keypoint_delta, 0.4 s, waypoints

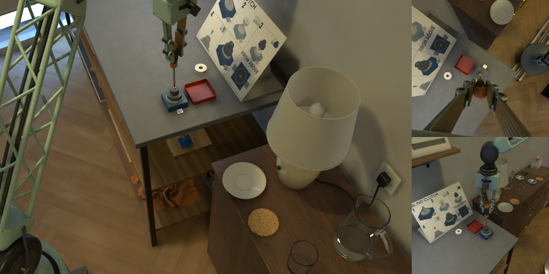R -65 1015 1169, -2 100 2, -65 0 -76, 31. Camera 1266, 3 78 62, 100 -4 0

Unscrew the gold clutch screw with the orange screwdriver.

R503503504466500478531500516
